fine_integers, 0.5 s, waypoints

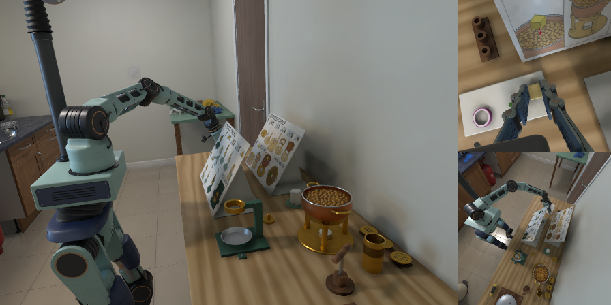R 584 500 42, 45 -1 -89, -3 -100 0, 23. Base. Camera 297 -967 565, 17 93 -31, 98 -20 -6
58358,49973,4190,30516,-444,7322,2250,0,0,0

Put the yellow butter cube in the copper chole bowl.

59218,46551,23551,30225,-3669,6364,1890,-2,15,0
